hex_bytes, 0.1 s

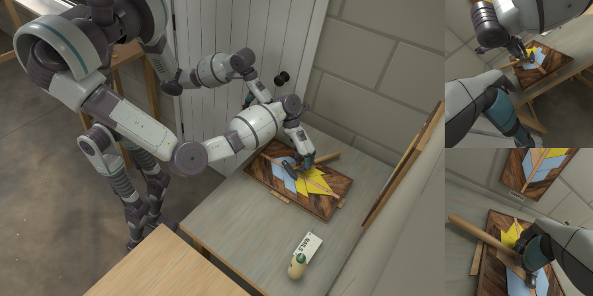R 341 992 854, 3 100 -8, 41 -9 -91, 6, tips 21 48 153, 34 75 154, 10 75 154. L 184 949 1100, 1 100 0, -79 0 61, 85, tips 22 14 152, 22 -130 153, 8 -55 93. Base. Camera 1897, 2 73 69, 100 -3 0

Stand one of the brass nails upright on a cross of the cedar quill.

7FE8037B1800800800FFF800800800800800800800800800800800800800800800498800800800800800800800800800800800800
